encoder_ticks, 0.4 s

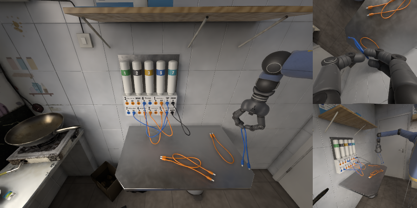R joints 125 57 -120 110 -83 16 91, 699 -422 320, 1 0 -100, 67 74 0, 1, tips 0 -10 158, 15 6 160, -15 19 159. Torso joints 713. Base. Head 7 31. Camera 145 4 772, 85 11 -51, 13 -99 -1
3469,2692,678,3298,1102,2235,3087,1,0,-10,158,15,6,160,-15,19,159,713,0,0,2048,2133,2398

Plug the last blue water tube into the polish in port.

3494,2679,653,3295,1113,2253,3088,0,0,-10,157,15,4,159,-15,19,159,713,0,0,2048,2132,2399
